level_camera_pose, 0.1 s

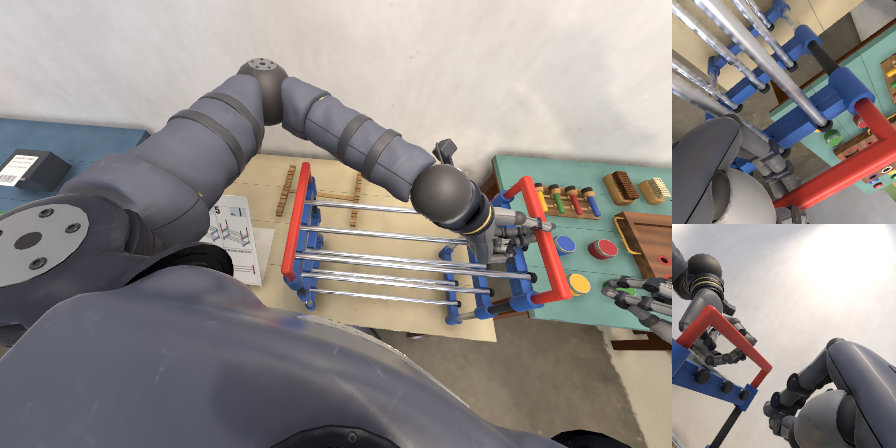R 454 401 83, -51 50 70, -30 -86 40, 0, tips 13 41 124, 24 47 125, 6 51 124, -10 41 61, -21 40 55. L 328 368 171, 100 1 -9, 1 -100 4, 12, tips 13 -23 125, 21 -49 122, 6 -50 121, -10 -43 56, -22 -42 51. Base. Head 25 63. Camera 750, 0 89 45, 100 0 0
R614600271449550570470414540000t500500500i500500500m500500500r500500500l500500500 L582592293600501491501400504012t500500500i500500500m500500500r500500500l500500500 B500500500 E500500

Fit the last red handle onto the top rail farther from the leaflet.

R614600271449550570470413540000t500503499i500502500m500499500l501501499 L582595293600504491505400504000t509445471i498514492m498511492l500500501
